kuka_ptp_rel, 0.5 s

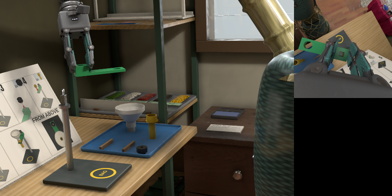R joints 150 6 38 84 8 -81 77, 649 118 303, -35 35 -87, 71 71 0, 35. Torso joints 443. Camera -51 1120 487, 44 -87 -24, -90 -44 -5

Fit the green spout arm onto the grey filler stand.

PTP_REL {A1 5.21, A2 -2.85, A3 -3.67, A4 2.04, A5 7.07, A6 9.29, A7 14.99}
GRIP(0.2)
